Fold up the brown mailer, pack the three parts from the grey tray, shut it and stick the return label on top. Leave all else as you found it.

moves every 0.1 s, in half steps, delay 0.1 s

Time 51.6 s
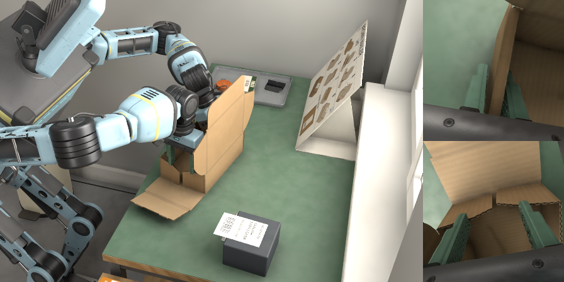C538 R483746530500600500415500552060e431679475 L516756578547584474451500413016e464716664

L503492500
L503482502
L503484502
hold
hold
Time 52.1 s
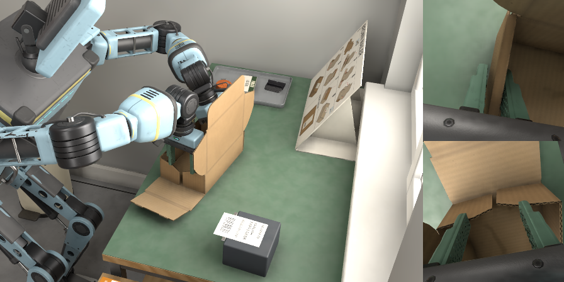C538 R483746530500600500415500552060e431679475 L516753578546585474451500413016e465715663

L503502500500500500484
hold
hold
hold
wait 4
L502512501e500496500
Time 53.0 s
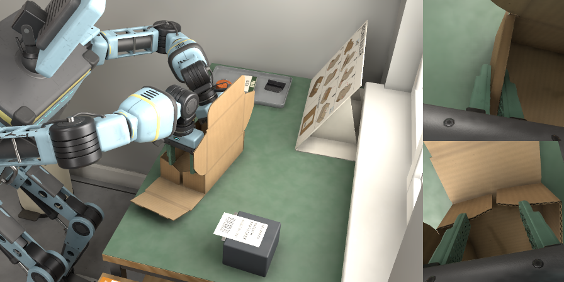C538 R483746531500600500415500552060e431679475 L516753578546585474451500413008e465715663

L502522501
L502534501
L502546501
L500556503
L500566503
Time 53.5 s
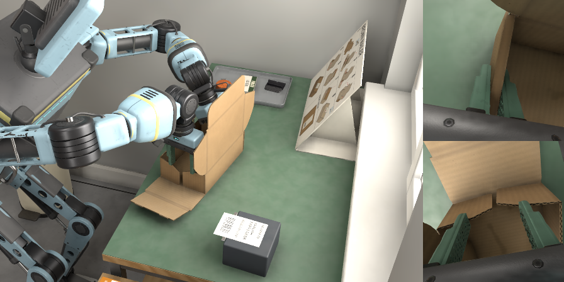C538 R483746530501600501415500552060e431679475 L517753578547584473451500413009e465714663

L500568503
hold
hold
hold
hold
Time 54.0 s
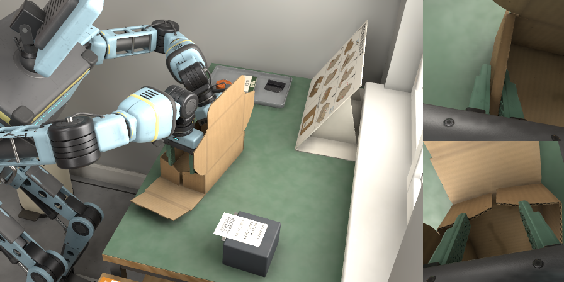C538 R483746530501600501415500553060e431680475 L517754577550582472451500413009e464715664

L499556502506500509507
L499550502
L502534501
hold
L503534500
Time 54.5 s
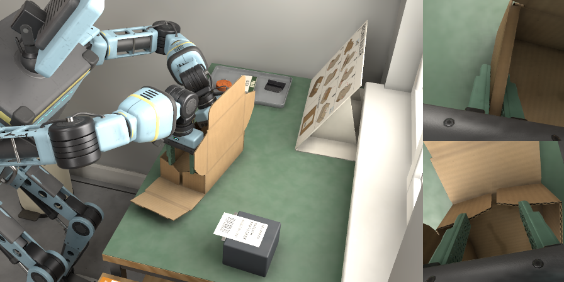C538 R483746530500600500415500552060e431679475 L516757578547584474451500413009e464715664

L503540500
L503544500
L503548500
hold
hold
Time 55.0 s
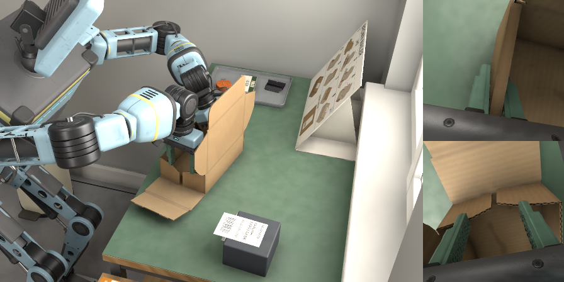C538 R483746530501600500415500552060e431679475 L516757578546585474451500413010e464716663

L504544501
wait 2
R488476499497490500496 L504534501
R476442493496476499485 L504524501
R471440479493458495500e477454474 L504522501
R471466465489444495489
